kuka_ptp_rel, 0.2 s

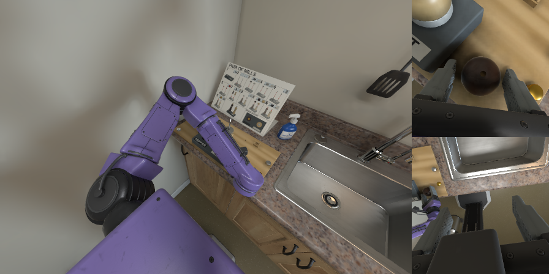R joints 142 0 18 25 59 -161 80, 552 -199 487, 0 0 -100, 0 -100 0, 94. L joints 108 27 53 127 23 102 104, 449 136 33, 57 31 -76, 48 -88 0, 71. Torso joints 804. Base. Head 41 49. Camera 109 51 603, 50 43 -75, 66 -75 0

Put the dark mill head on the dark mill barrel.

R: PTP_REL {A1 0.07, A2 0.02, A3 -0.01, A4 0.11, A5 -0.09, A6 0.12, A7 -0.10}
L: PTP_REL {A1 -0.01, A2 -0.07, A3 -0.02, A4 -0.02, A5 -0.01, A6 0.07, A7 0.01}
L: GRIP(31.2)
